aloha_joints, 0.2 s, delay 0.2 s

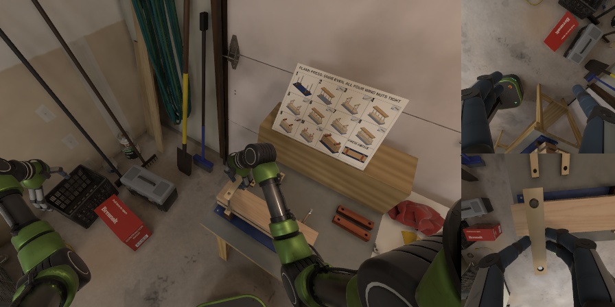R joints -7 6 106 24 -80 143, 538 -122 219, 0 0 -100, -70 -72 0, 19, tips 0 -19 145, 12 17 146, -12 17 146. L joints 36 29 77 30 -80 131, 601 529 250, 0 0 -100, 96 -26 0, 112, tips 0 65 145, 12 -64 147, -12 -64 147. Torso joints 779. Base. Camera 108 -12 977, 60 -11 -79, -18 -98 0
[0.626, 0.512, 1.351, 0.532, -1.401, 2.282, 0.89, 0.000, 0.065, 0.145, 0.012, -0.064, 0.147, -0.012, -0.064, 0.147, -0.116, 0.106, 1.845, 0.424, -1.392, 2.504, 0.15, 0.000, -0.019, 0.145, 0.012, 0.017, 0.146, -0.012, 0.017, 0.146, 0.779, 0.000, 0.000, 0.000]

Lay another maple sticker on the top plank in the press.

[0.626, 0.512, 1.352, 0.532, -1.401, 2.282, 0.89, 0.000, 0.065, 0.145, 0.012, -0.064, 0.147, -0.012, -0.064, 0.147, -0.098, 0.058, 1.749, 0.483, -1.236, 2.412, 0.03, 0.000, -0.006, 0.140, 0.012, 0.008, 0.143, -0.012, 0.006, 0.142, 0.779, 0.000, 0.000, 0.000]
